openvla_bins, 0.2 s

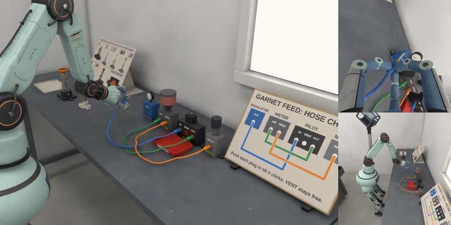R -206 -55 1488, 49 19 85, 86 -25 -44, 10, tips 0 -16 132, 8 4 130, -11 7 133. Base. Camera 1533, 0 -91 -42

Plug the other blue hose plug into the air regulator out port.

142 145 128 111 147 152 0 128 128 128 128 128 128 128 128 128 128 128 128
